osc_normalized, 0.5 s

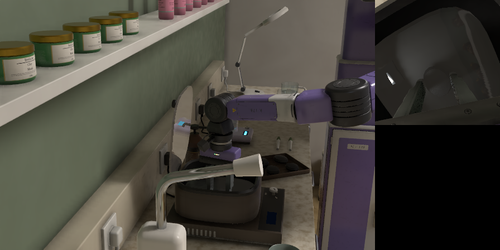R 479 -599 78, 0 0 -100, -26 -97 0, 47. Camera 1776 -414 717, -93 -20 -31, -21 98 0

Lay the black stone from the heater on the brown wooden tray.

[-0.075, 0.046, 0.553, -0.002, -0.002, -0.092, 0.32]
